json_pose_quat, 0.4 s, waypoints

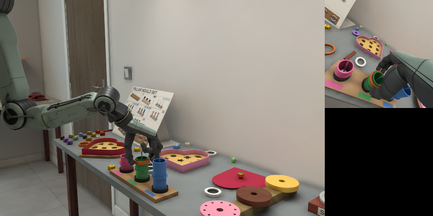R 365 -416 893, 2 -1 -100, 92 -39 2, 60, tips 20 17 149, 31 95 150, 8 96 149, -13 49 79. Base. Camera -401 -1114 1262, 77 61 -17, 62 -79 -1
{"arm": {"position": [0.365, -0.416, 0.893], "rotation": [0.007, 0.833, 0.553, 0.005], "gripper": 0.060, "thumb": [0.020, 0.017, 0.149], "index": [0.031, 0.095, 0.150], "middle": [0.008, 0.096, 0.149], "ring": [-0.013, 0.049, 0.079]}, "base": [0.000, 0.000, 0.000]}

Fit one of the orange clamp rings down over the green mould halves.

{"arm": {"position": [0.364, -0.416, 0.912], "rotation": [0.021, 0.833, 0.553, 0.014], "thumb": [0.019, 0.017, 0.149], "index": [0.030, 0.096, 0.150], "ring": [-0.013, 0.048, 0.080]}}
